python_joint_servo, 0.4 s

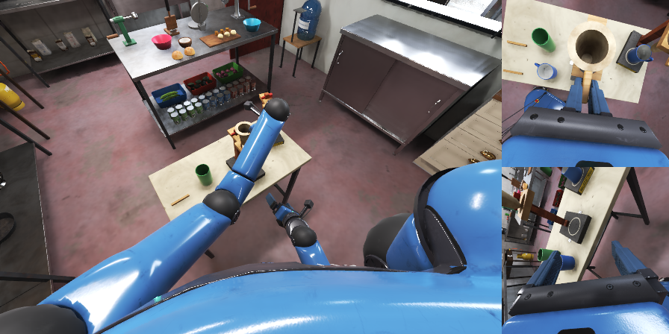R joints -3 -39 123 -1 -29 -135, 377 -200 189, 82 4 -58, -37 -73 -57, 94. L joints -43 46 68 -24 -103 -121, 598 -149 361, 38 18 -91, 41 -91 -1, 17. Torso joints 830. Base. Camera 98 -17 943, 53 -12 -84, -22 -97 0
right.servo_j([-0.060, -0.673, 2.142, -0.011, -0.513, -2.352])
right.gripper.move(0.094)
left.servo_j([-0.752, 0.804, 1.183, -0.418, -1.797, -2.106])
left.gripper.move(0.017)
torso.move(0.830)
base.move(0.000, 0.000, 0.000)

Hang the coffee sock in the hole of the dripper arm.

right.servo_j([-0.056, -0.674, 2.142, -0.003, -0.513, -2.360])
left.servo_j([-0.763, 0.763, 1.089, -0.392, -1.663, -2.058])
left.gripper.move(0.000)
